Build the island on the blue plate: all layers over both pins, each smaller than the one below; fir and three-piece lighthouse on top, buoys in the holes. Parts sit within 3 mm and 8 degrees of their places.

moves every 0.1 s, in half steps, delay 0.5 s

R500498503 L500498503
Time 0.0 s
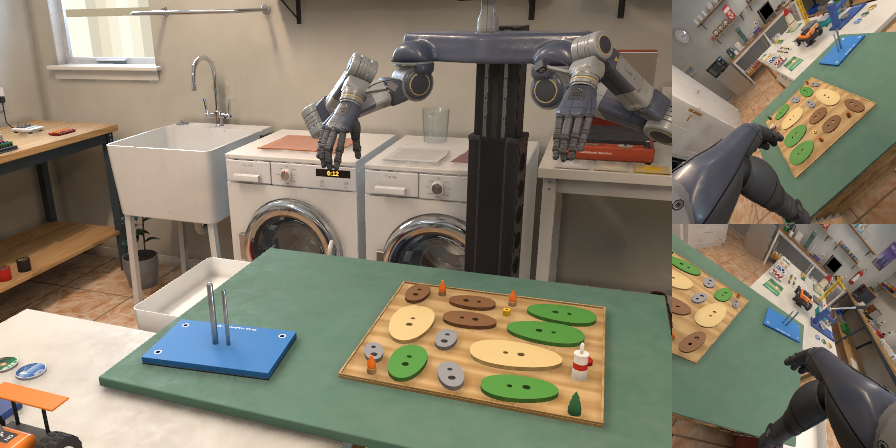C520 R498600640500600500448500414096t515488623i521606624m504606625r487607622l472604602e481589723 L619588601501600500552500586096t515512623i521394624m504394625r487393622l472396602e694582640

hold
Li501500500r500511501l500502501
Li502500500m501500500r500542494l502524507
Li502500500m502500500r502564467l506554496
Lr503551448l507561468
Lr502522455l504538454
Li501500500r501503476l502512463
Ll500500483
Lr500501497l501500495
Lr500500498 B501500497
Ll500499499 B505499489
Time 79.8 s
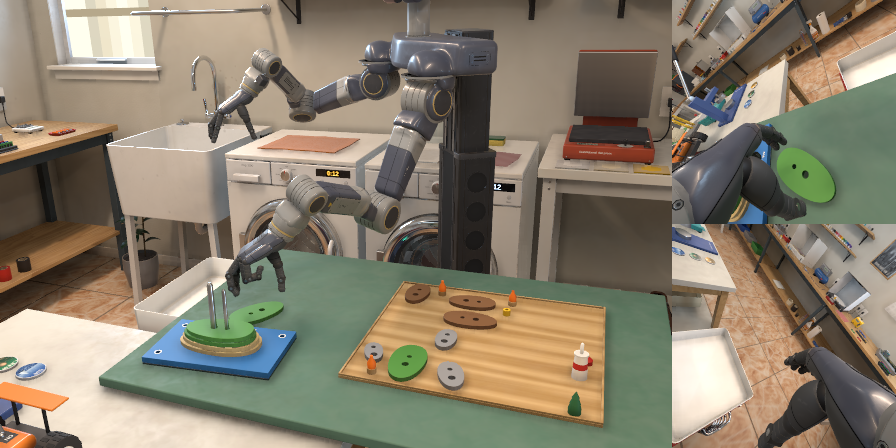C520 R416600721500600500402500479096t515488623i521606624m504606625r487607622l472604602e465589790 L448653571500600497600500500082t515502624i524405626m506405625r490460566l478461560e517630627

L499518499500562500500
L499530499499548501500
L500536500500532503500
L501522501501516501500
L503506503500506500500
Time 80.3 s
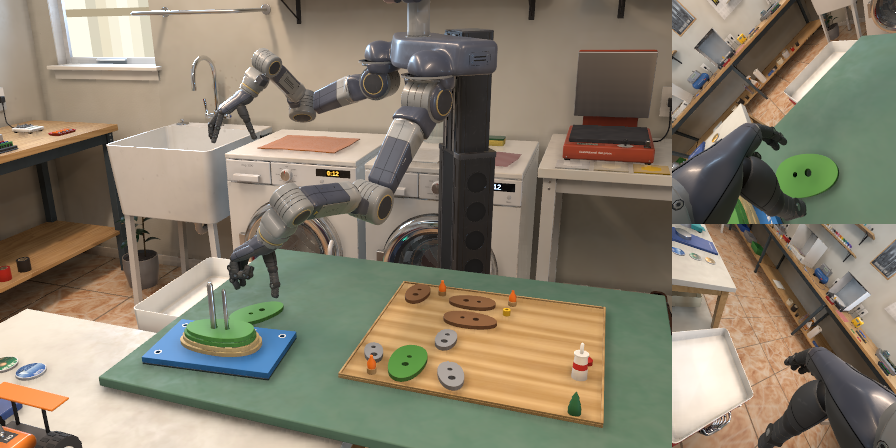C520 R416600721500600500402500479096t515488623i521606624m504606625r487607622l472604602e465589790 L447652570498600498580500440082t515502624i524405626m506405625r490460566l478461560e511619613

hold
hold
L496514504500494500500
L491532502500492500500
L494532502
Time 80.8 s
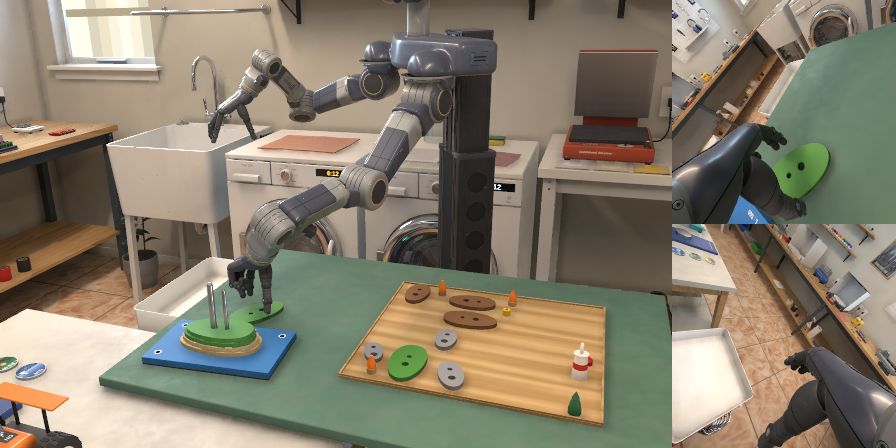C520 R416600720500600500402500479096t515488623i521606624m504606625r487607622l472604602e465589790 L446659569497600499556501417082t515502624i524405626m506405625r490460566l478461560e508607604

L500520500499498501500
L504508502
L503502503
L503502503t501500500
hold
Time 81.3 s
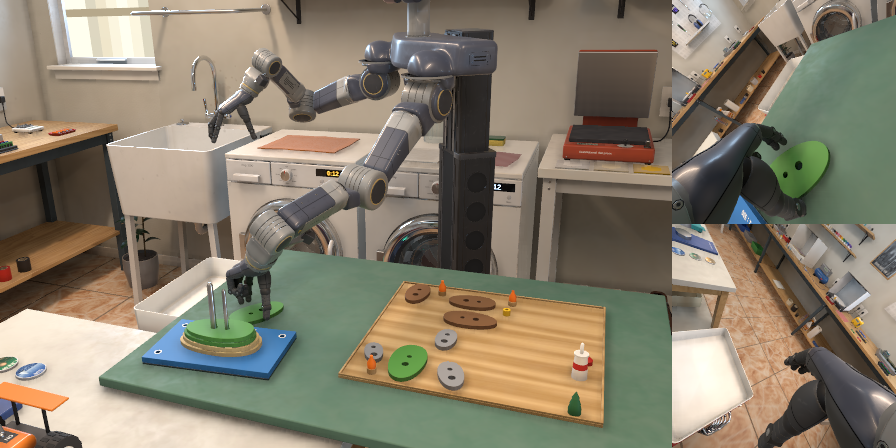C520 R416600721500600500402500479096t515488623i521606624m504606625r487607622l472604602e465589790 L445664569497600499558501419082t515502624i524405626m506405625r490460566l478461560e507607604

Lt501495500i499503500m500504500
Lt501494500i499504500m500505500
Li500504500
Lt500493500i500504500m500505500
Lt500493500i500504500m500505500
Lt500493500i500504500m500505500
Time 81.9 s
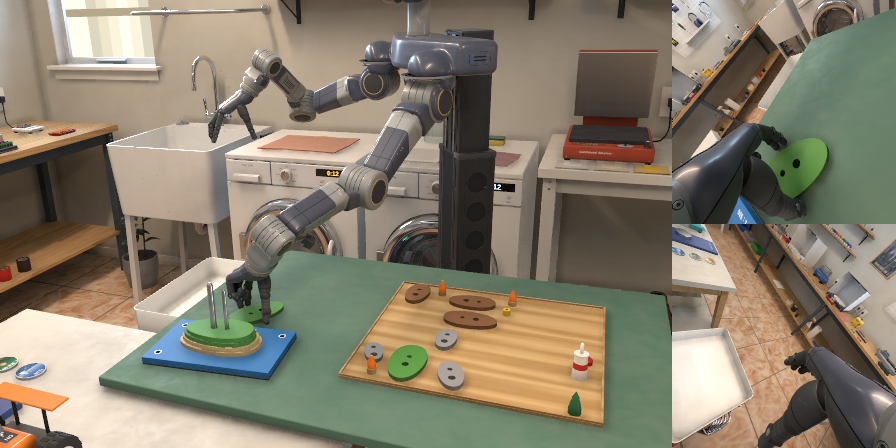C520 R417600721500600500402500479096t515488623i521606624m504606625r487607622l472604602e465589790 L445666569497600499559501419083t514502624i524405626m506405625r490460566l478461560e507607604

Lt500493501i500504500m500505500
Lt500497501i500499500m500501500
Lt501490501i500502500m500503500r500500499l501500499
Lt501484500i500505500m500506500r500500497l501500497
L503498503t501480499i499509500m500508499
L503480503r500500497l501500497
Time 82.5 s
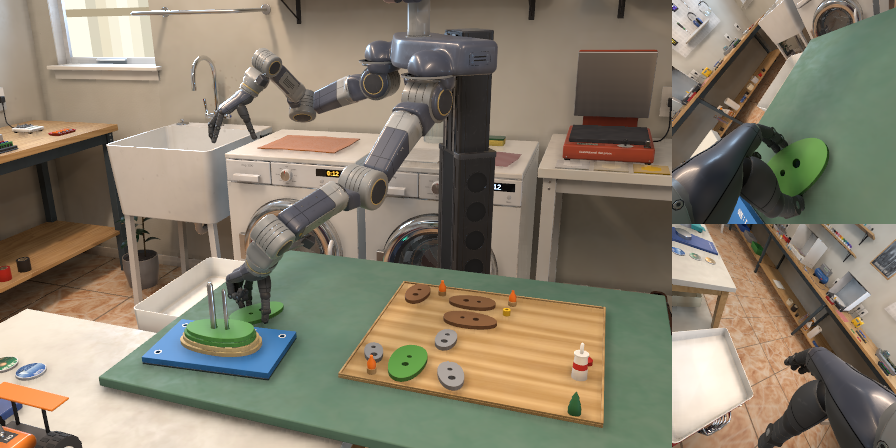C520 R417600721500600500402500479096t515488623i521606624m504606625r487607622l472604602e465589790 L445666569497600498559501419069t515497624i524412625m506412625r490460566l478461560e507607604

L501452501500496500500m500509499r500500497l501499497
L498420489500478500500
L496400477500458500500r500500497l500500498
L493400468500444500500r500499497l500500498
L492408467501438499500
L491426463500438500500
L491446463500438500500r500499498l500499499
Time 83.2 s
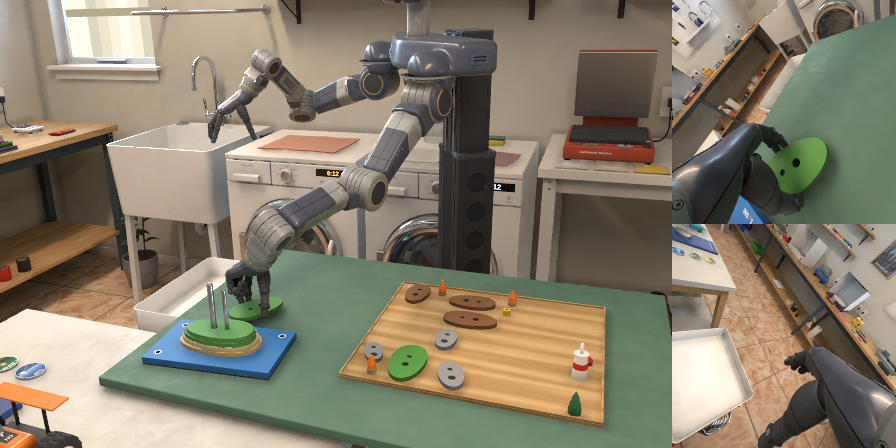C520 R416600720500600500402500479096t515488623i521606624m504606625r487607622l472604602e465589790 L445659569497600498561500421067t515494624i523412625m506412625r490460561l479461555e508609605

L491462465500436500500
L491468465500436500500
L491472465500438500500t500482499r499499499l500499499
L491474463500438500500
L491476463500438500500
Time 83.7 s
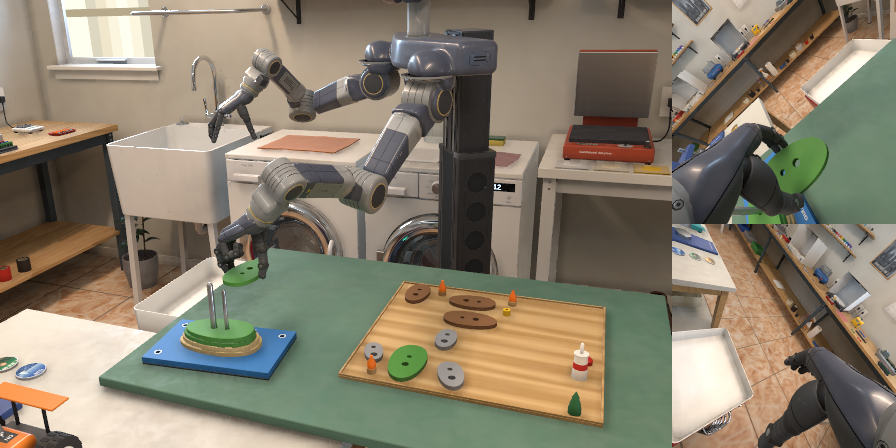C520 R416600721500600500402500479096t515488623i521606624m504606625r487607622l472604602e465589790 L442635559498600497594500465067t515494624i523412625m506412625r490459558l479460553e507610607

L491476465499438501500
L491480465497436500500
L491484465499436499500
L491488465500438500500
L491490465500438500500
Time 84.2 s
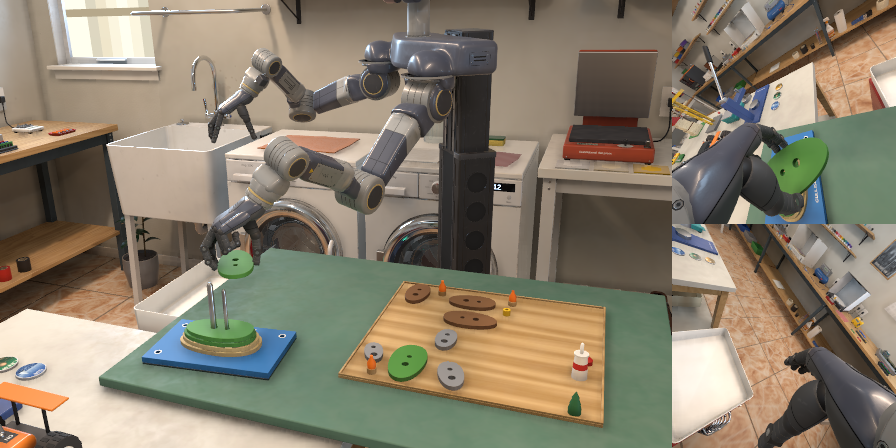C520 R416600721500600500402500479096t515488623i521606624m504606625r487607622l472604602e465589790 L439627549500600498597500524067t515494624i523412625m506412625r490458556l478459551e505610609

L491490465500436500500
L492494464500438500500
L495508473497452500500
L497522484497468500500
L500518494
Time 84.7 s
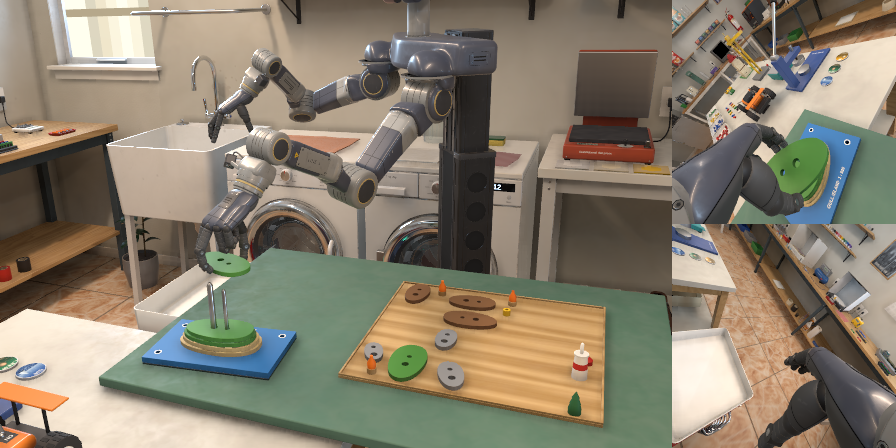C520 R416600721500600500402500479096t515488623i521606624m504606625r487607622l472604602e465589790 L437623540502600498570500571067t515494624i523412625m506412625r490458556l478459551e501607610

L503504500500496500500
hold
hold
L500504503
L498508504500502500500
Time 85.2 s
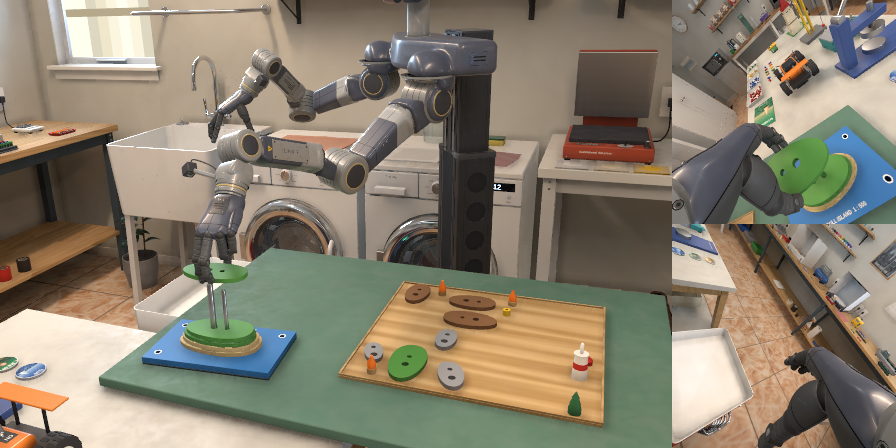C520 R416600721500600500402500479096t515488623i521606624m504606625r487607622l472604602e465589790 L434626531502600498528501596067t514494624i523412625m506412625r490458556l478459551e496598608

L501510504
L503510503
L503512503
L501512501
L503506500
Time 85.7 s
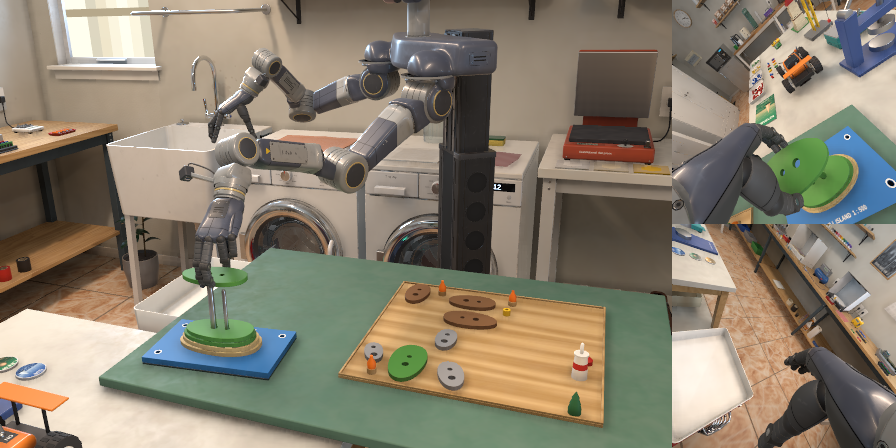C520 R417600721500600500402500479096t515488623i521606624m504606625r487607622l472604602e465589790 L434626531502600498527501596067t514494624i523412625m506412625r490458556l478459551e496598608

hold
L503498503
hold
L501500501t501483499r500499499
L503514500t501485499i500508500m500508499
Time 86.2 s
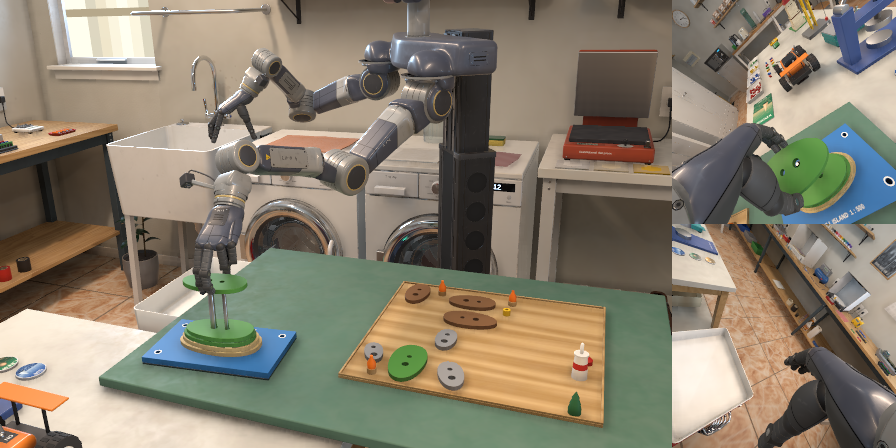C520 R417600721500600500402500479096t515488623i521606624m504606625r487607622l472604602e465589790 L434630531503600499528501596067t514494624i523412625m506412625r490458556l478459551e497599609

L504532502i500507500
L504548502501500504500t502486499m500507499
L504556502502500509500
L504550502503500513500t501487500i499506500
L506540500503500513500
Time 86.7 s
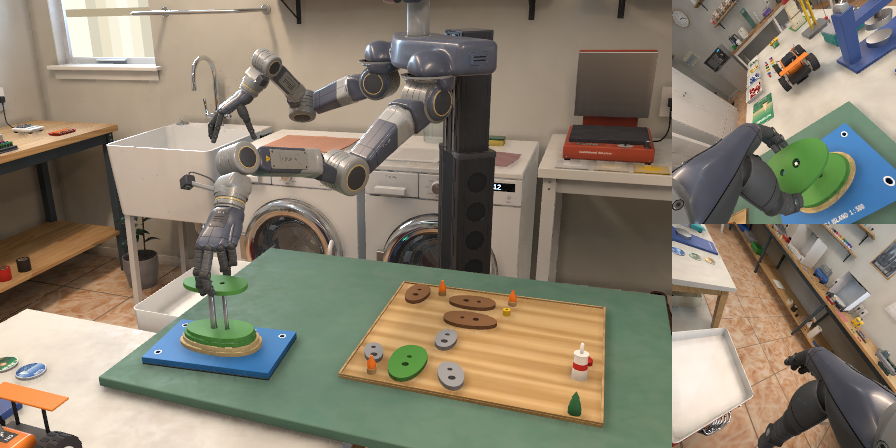C520 R416600721500600500402500479096t515488623i521606624m504606625r487607622l472604602e465589790 L434631531502600498528501596067t514494624i523412625m506412625r490457556l478459551e497600609

L506524500503500513500
L506512500503500513500m500506500
L504506502503500513500
L504504502501500510500
L503514503500500500500
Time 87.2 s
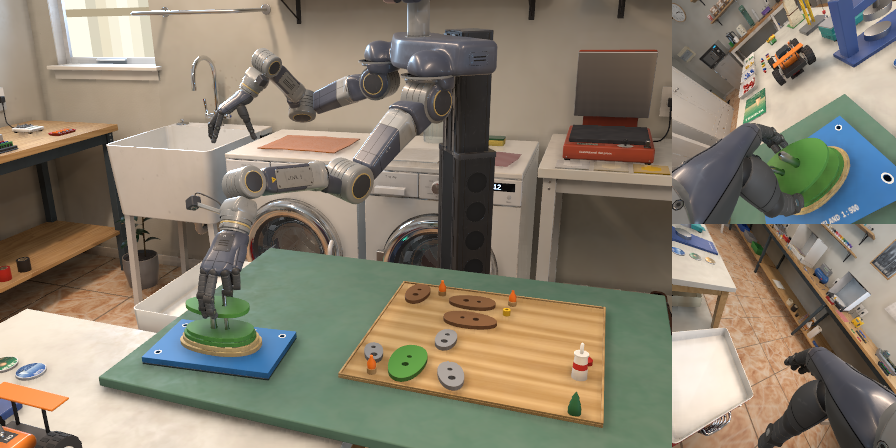C520 R416600721500600500402500479096t515488623i521606624m504606625r487607622l472604602e465589790 L434643531497600500528501596067t515495624i524412625m506412625r490457556l478459551e500606610

L501522501499500493500
L501520501
L501514501
hold
hold
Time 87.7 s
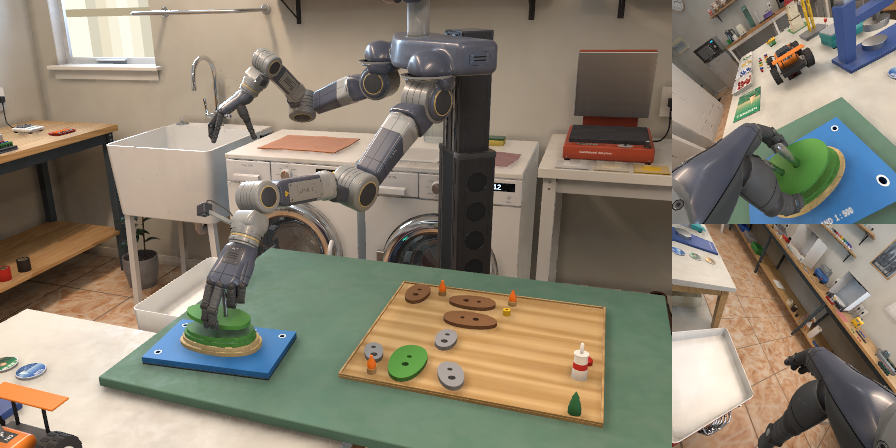C520 R417600721500600500402500479096t515488623i521606624m504606625r487607622l472604602e465589790 L435648531486599503528501596068t515495624i523412625m506412625r490457556l478459551e503610612

hold
hold
Lt500494500i500503500m500503500
Lt501500500i500501500m500501500
Lt500501500i500498500m500498500
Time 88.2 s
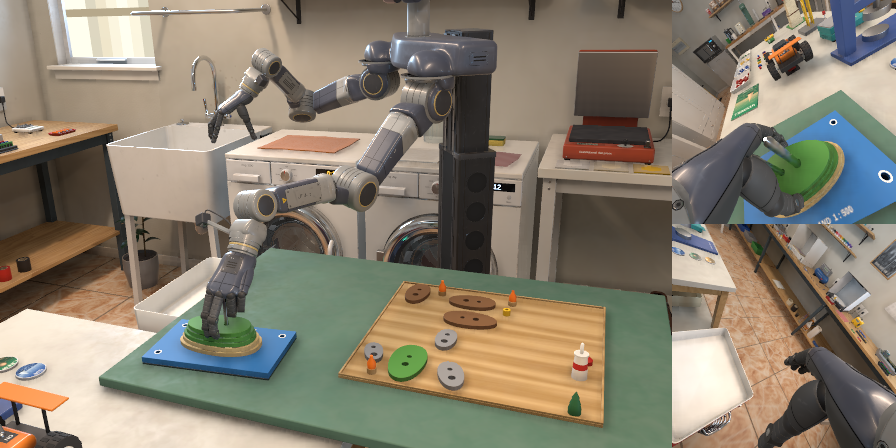C520 R416600721500600500402500479096t515488623i521606624m504606625r487607622l472604602e465589790 L434652531489599503528500596068t515495624i523412625m506412625r490457556l478459551e503610611

L503494503500498500500t500502500i500497500m500497500
L507476502500496500500t500503500i500496500m500496500
L517458498500494500500t500503500i500497500m500497500
L547460493499480499500r500502502l500501501
L579476486499464496500r500501504l500501503
L602494482500452494500r500502507l501503504
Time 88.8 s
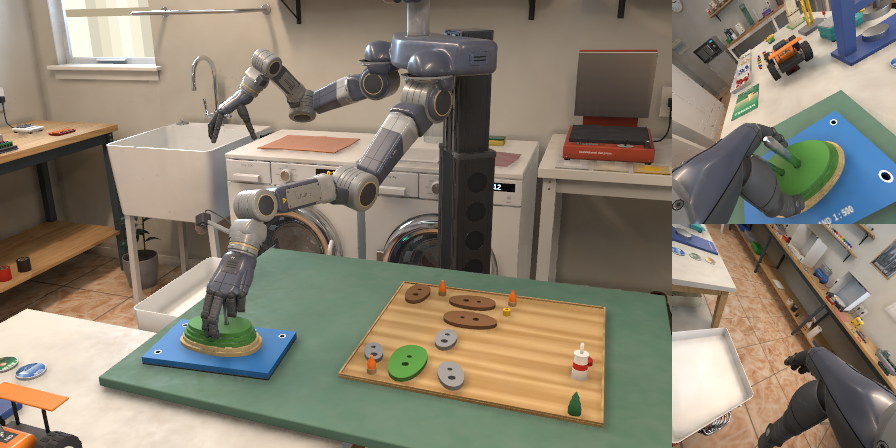C520 R416600721500600500402500479096t515488623i521606624m504606625r487607622l472604602e465589790 L434652531489599503528500596070t515497624i524412625m506411625r490457556l478459551e503610611

L616502480500446494500l501501505
L620508479502444493500r500500504
L622508478502442493500r500500502l500500503
L620508479502442493500t500499500r500500502
L622508478502442493500l500500502
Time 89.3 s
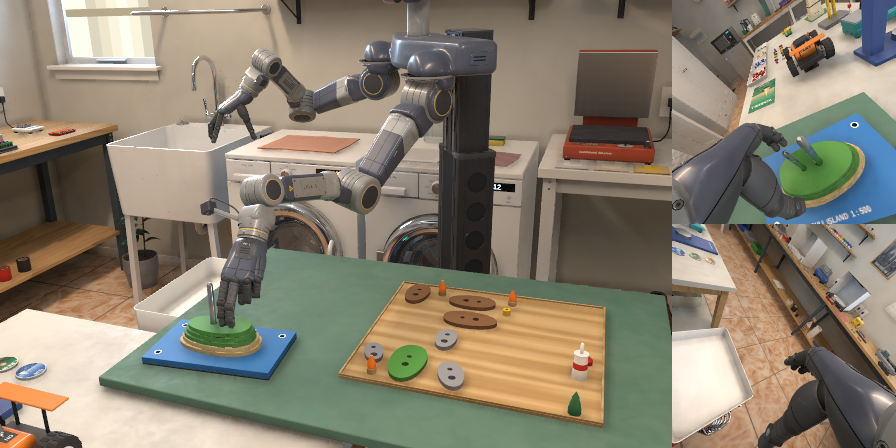C520 R416600721500600500402500479096t515488623i521606624m504606625r487607622l472604602e465589790 L444645529490600500512501599077t515500624i524408625m506407625r490458558l478459552e504613613

L622508478503442495500r500500502
L620508479503444495500
L619508477506444495500r500501501
L618508476506444495500
L607514480504448496500
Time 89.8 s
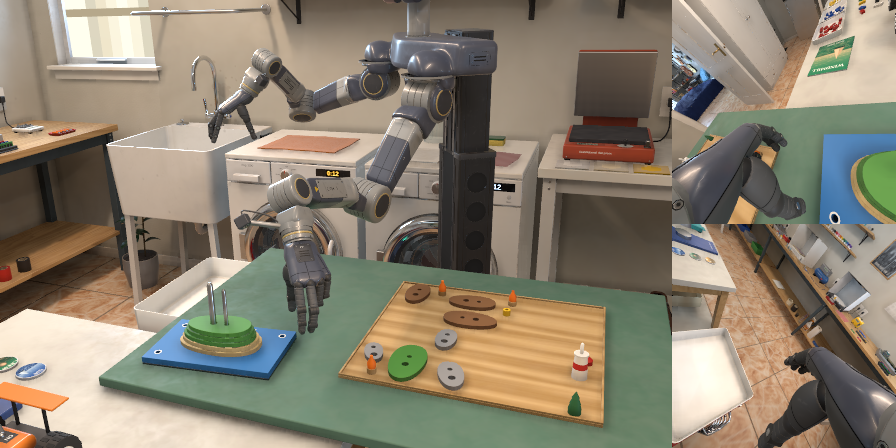C520 R416600721500600500402500479096t515488623i521606624m504606625r487607622l472604602e465589790 L476647523496600497461501592077t515500624i524408625m506407625r490459564l478461558e510618612

L593522484503456497500
L561532491501472499500
L530536498501488499500
L510522502
L503506503499498499500
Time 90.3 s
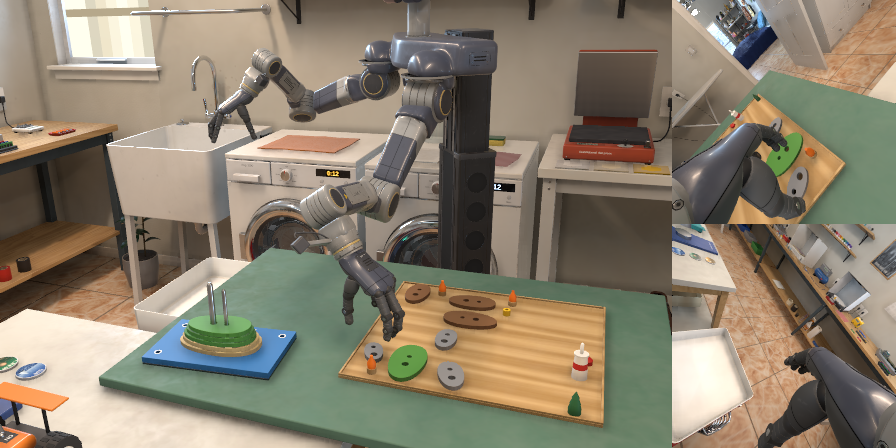C520 R416600721500600500402500479096t515488623i521606624m504606625r487607622l472604602e465589790 L509649516501600501419500558077t515499624i524408625m506407625r490460566l478461559e516614604

hold
hold
hold
L501498501
L504506502
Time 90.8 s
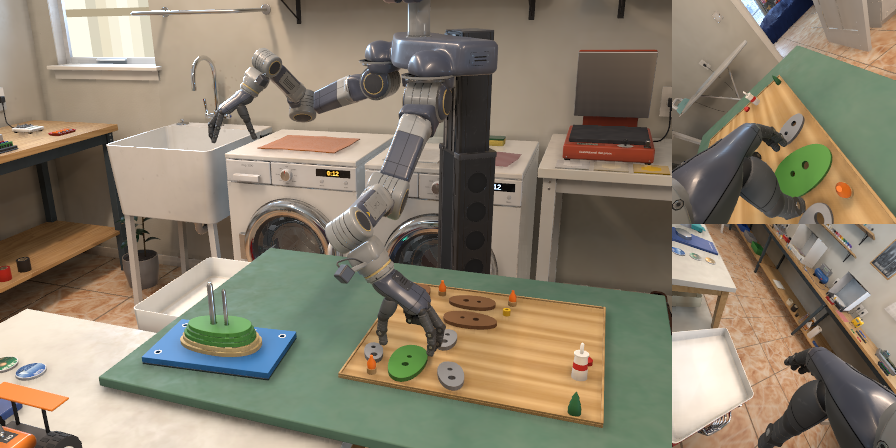C520 R416600720500600500402500479096t515488623i521606624m504606625r487607622l472604602e465589790 L523657513502600503407500538077t515499624i524408625m506407625r490460566l478461559e520611598

L511522503501502501500
L512534505
L508532503
L503520503
hold
hold
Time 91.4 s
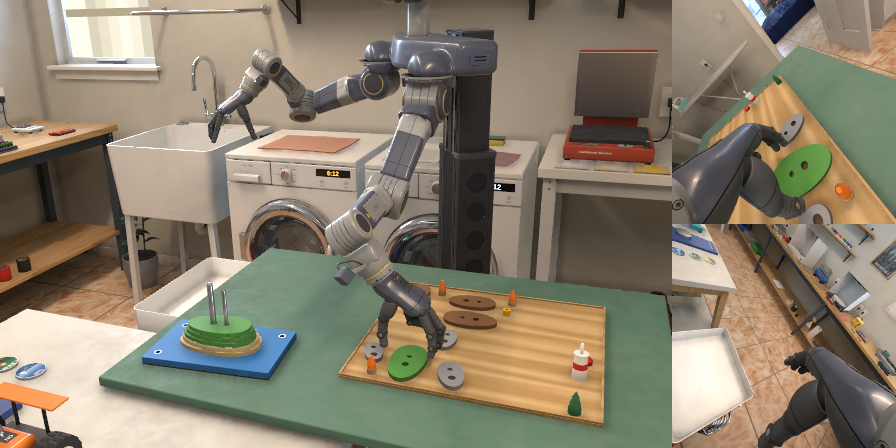C520 R416600720500600500402500479096t515488623i521606624m504606625r487607622l472604602e465589790 L524660514502600503407501538077t515499624i524408625m506407625r490460566l478461559e521612599

hold
Lt500494500i500504500m500504500
Li500505500m500505500
Lt500493500
Lt500493500i500506500m500505500
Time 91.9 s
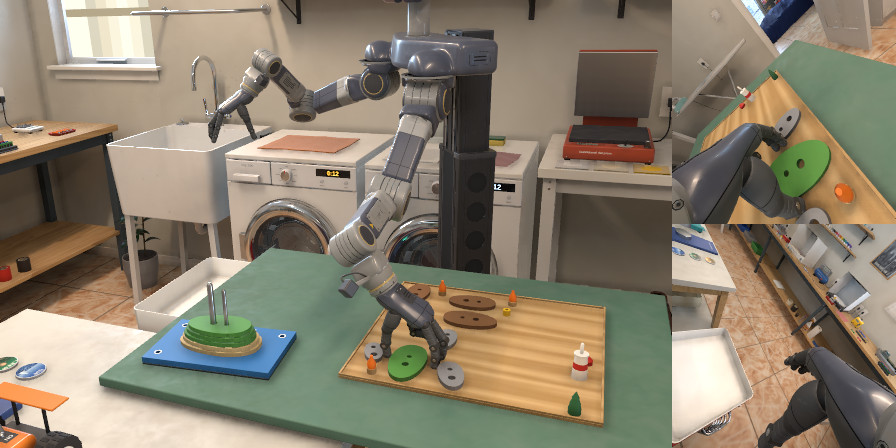C520 R416600721500600500402500479096t515488623i521606624m504606625r487607622l472604602e465589790 L525664514502600503408501538077t515499624i524407625m506407625r490460566l478461559e521613599

Lm500505500
Lt500494500i500506500m500505500
Lt500494500i500506500m500505500
Lt500499500i500506500m501500500
Li500506500
Lt501492500i500504500m500503500r500500499
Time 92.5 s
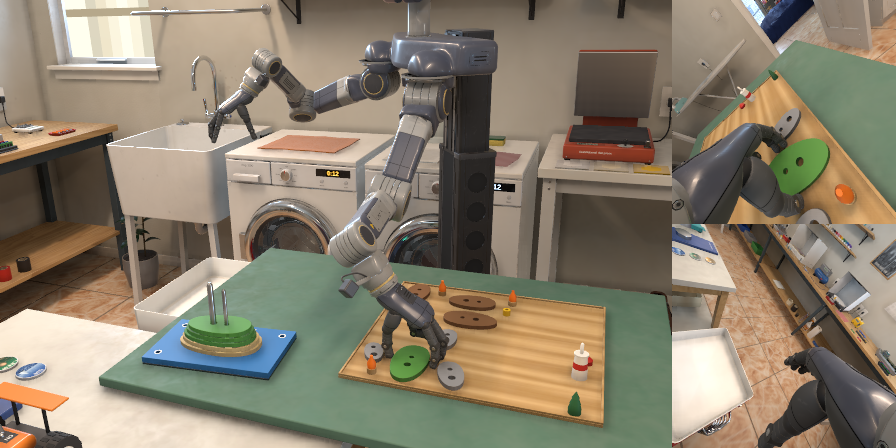C520 R417600721500600500402500479096t515488623i521606624m504606625r487607622l472604602e465589790 L525664514502600503408501538069t515495624i524410625m506410625r490460566l478461559e521613599

Lt501484500i499507501m500507500r500500497l501500498
Lt501478498i499510500m499510499
L500500503i499511500r500500497l501499497
L500482503t501481498m500510498r500500497
L497458503501502499500i499512499m500511498l501500498
L478438506500512500500r500500497l500500498
L452430513500524500500
L425438518500536500500t501480498i500510500m500509499r500499497l500500498
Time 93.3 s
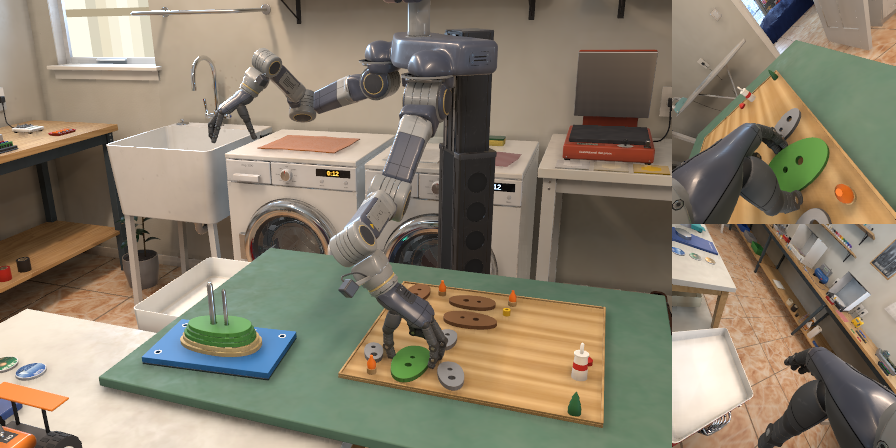C520 R416600721500600500402500479096t515488623i521606624m504606625r487607622l472604602e465589790 L525664514502600503408501538062t515491624i524413625m506413625r490460564l479461558e521613599

L405450520500544500500e463504528
L395456521499548501500r500499498l500499498
L395456521499550501500
L397454522500550500500
L395454521501550501500r500499499l500499499
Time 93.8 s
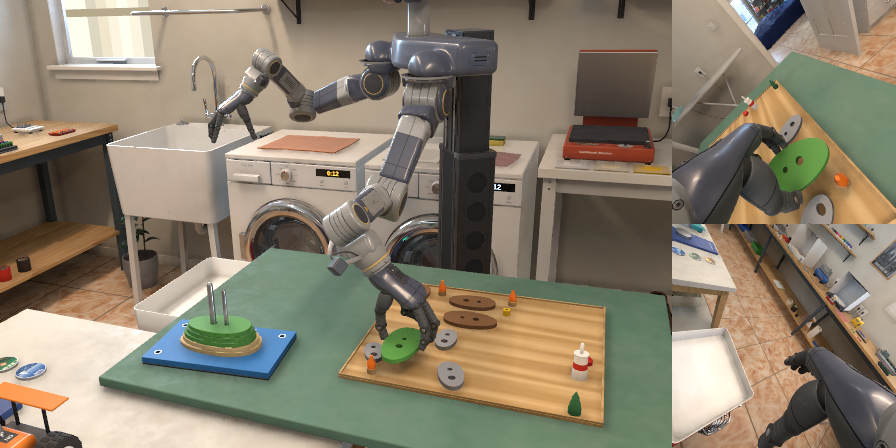C520 R417600720500600500402500479096t515488623i521606624m504606625r487607622l472604602e465589790 L520652515502600503412501547062t515491624i523414625m506414625r490460560l479460554e519613601

L395454521500550503500
L397456522499550501500
L397456522499550501500r500499499
L397458522500550503500
L395460521500550503500
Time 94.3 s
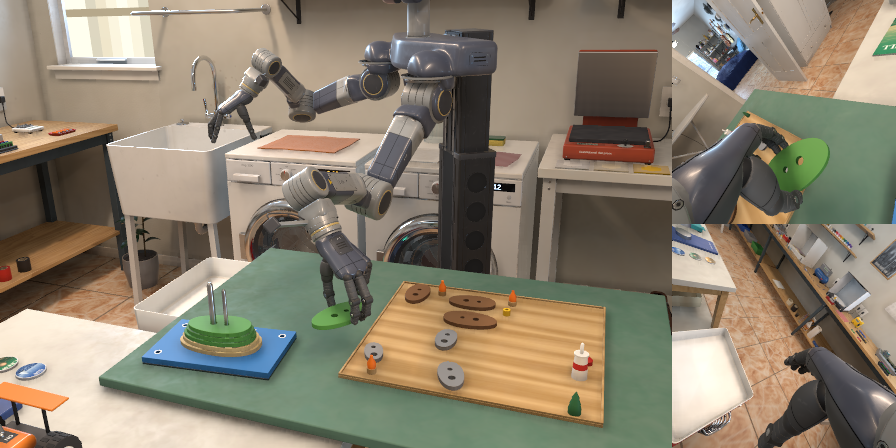C520 R416600720500600500402500479096t515488623i521606624m504606625r487607622l472604602e465589790 L491640520504600502441501581062t515491624i524414625m506414625r490459558l478459552e510613607

L395464521500550503500
L402472520500546503500
L417482518500540503500
L444502512500528503500
L471520507499516501500
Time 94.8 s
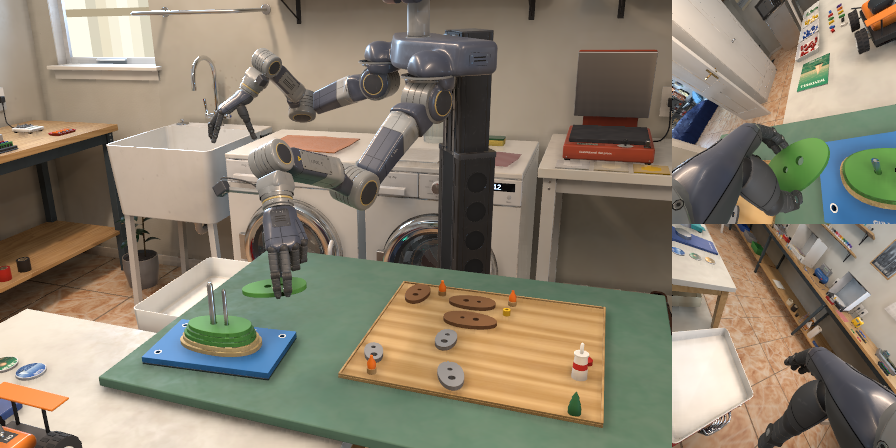C520 R416600721500600500402500479096t515488623i521606624m504606625r487607622l472604602e465589790 L459627526503600500490501600062t515491624i524414625m506414625r490458556l478458551e500605609

L490518504500506500500
hold
hold
hold
L504504502500496503500
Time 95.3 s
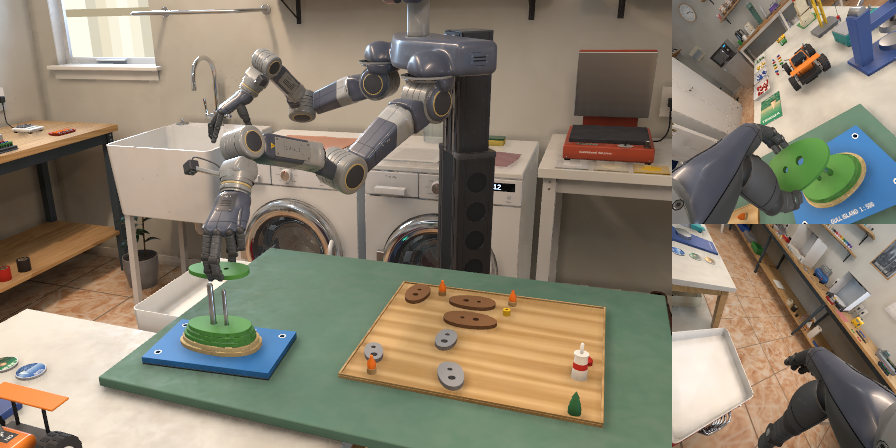C520 R416600721500600500402500479096t515488623i521606624m504606625r487607622l472604602e465589790 L437623530502600499525500597062t515491624i524414625m506414625r490458556l478458551e496598609

L504508504500494503500
L504510504
L503512503
L501512501
L501510501
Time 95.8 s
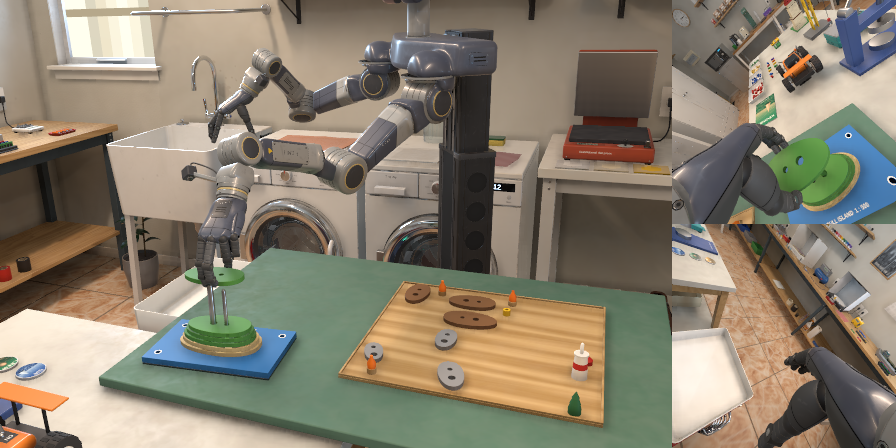C520 R417600721500600500402500479096t515488623i521606624m504606625r487607622l472604602e465589790 L436626531502600499527500596062t515491624i524414625m506414625r490458556l478458551e496598609

L503506500
hold
Lt503480498r499499499
hold
L503502503
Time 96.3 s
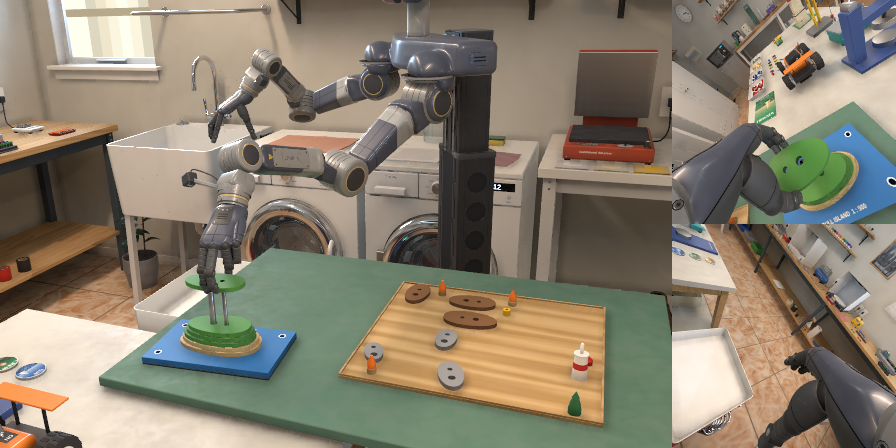C520 R416600721500600500402500479096t515488623i521606624m504606625r487607622l472604602e465589790 L436629531501600499525500597062t515491624i524414625m506414625r490458556l478458551e496600610

L501516501
L501536501
L503548500
L503554500
L501554501
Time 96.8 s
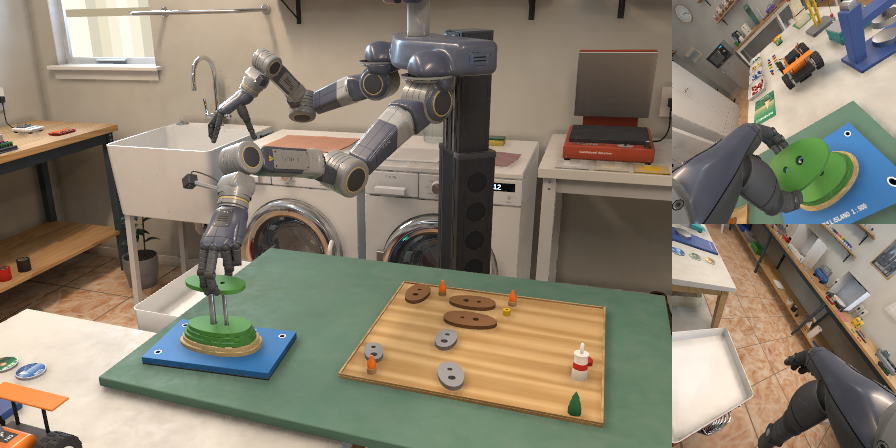C520 R416600721500600500402500479096t515488623i521606624m504606625r487607622l472604602e465589790 L436630531501600499525501597062t515491624i524414625m507414625r490457556l478458551e497601610

L501552501
L503538500
L504524502
L503512503
hold
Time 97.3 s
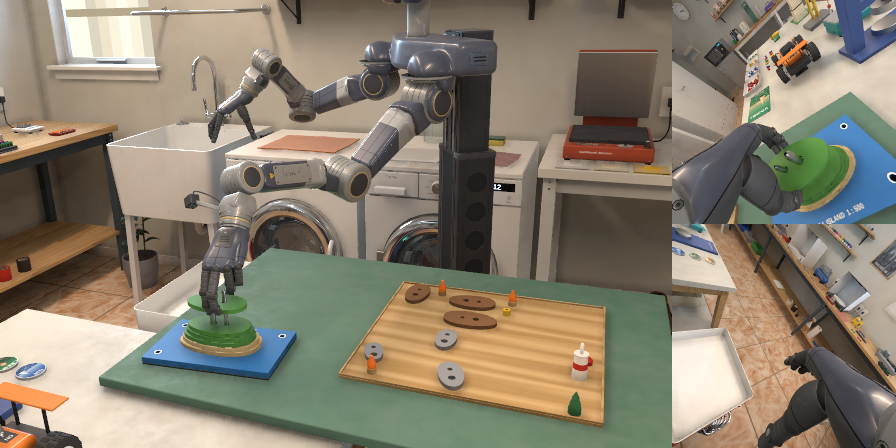C520 R416600721500600500402500479096t515488623i521606624m504606625r487607622l472604602e465589790 L436642531502600499525500597062t516491624i524414625m507414625r490457556l478458551e498604611

Lt500480498
hold
Lt500485499i499508500m500507500
Lt500495500i500503500m500502500
Lt501501500i500499500m500499500
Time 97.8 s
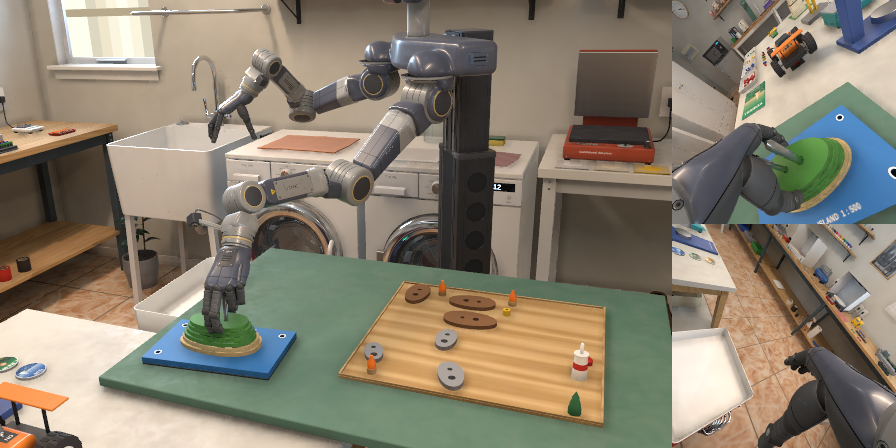C520 R416600721500600500402500479096t515488623i521606624m504606625r487607622l472604602e465589790 L436650531501600499525501597062t516491624i524414625m507414625r490457556l478458551e499606611

L501498501500498500500t501502500i500498500m500498500
L503494500t501503500i500497500m500497500
L507474502500498500500t500504500i500496500m500496500
L515456505500492500500i500497500m500498500
L541458510500474500500t500503500i500499500r500501502l500500502
L569472514500454500500t499501500r500502506l501502505
L586490515501442499500r500502504l500501503
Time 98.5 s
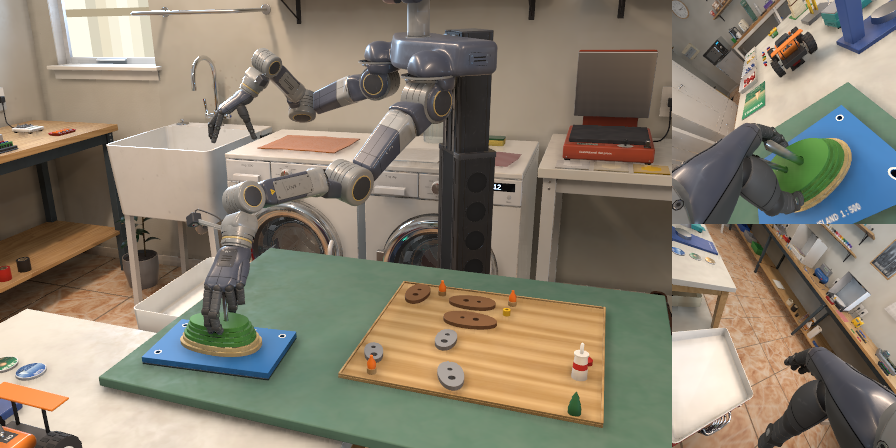C520 R416600721500600500402500479096t515488623i521606624m504606625r487607622l472604602e465589790 L436650531502600499524501597066t516493624i524412625m507412625r490457556l478458551e499606611

L592502517501436499500r501503504l501502505
L595506517500434497500r501502504
L595506517500434497500
L595506517501434499500r500500502l500500502
L597508519501434499500r500499501
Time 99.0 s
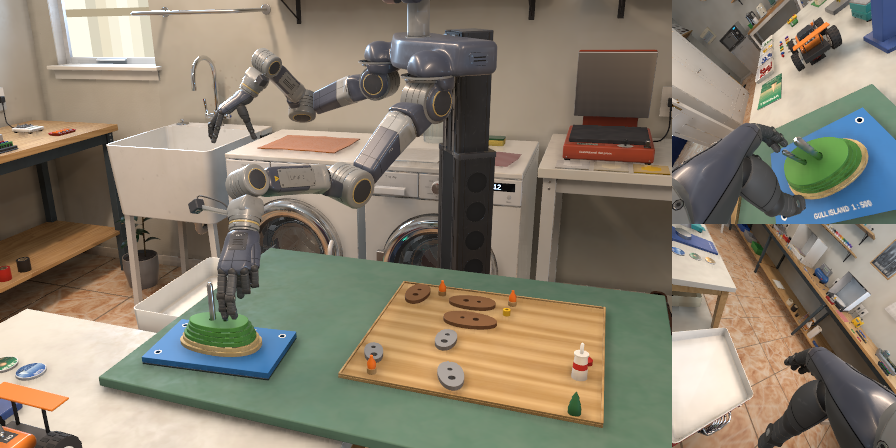C520 R416600721500600500402500479096t515488623i521606624m504606625r487607622l472604602e465589790 L446642533501600499500501600073t516497624i524409625m507410625r490459559l478459554e501611614

L597508519501434499500r500499501
L597506516501434499500r500499501
L597506516501434499500r499500502
L597508519503434497500
L597508519503434497500r500500501
